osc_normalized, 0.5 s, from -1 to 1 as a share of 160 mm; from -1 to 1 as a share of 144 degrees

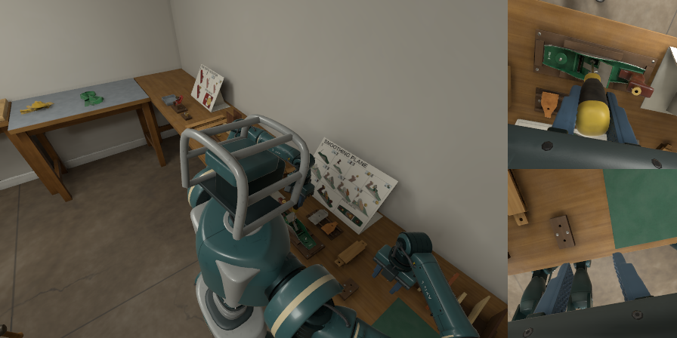R 370 -267 1068, -1 1 -100, 1 -100 -1, 50. L 373 139 1065, 0 0 -100, -1 100 0, 29. Base. Camera -167 -328 1826, 43 63 -65, 83 -56 0

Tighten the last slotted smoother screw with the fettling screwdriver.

[0.000, 0.000, 0.000, 0.000, 0.000, 0.000, 0.09, -0.004, 0.008, -0.001, 0.005, -0.001, 0.426, 0.98, 0.000, 0.000, 0.000]
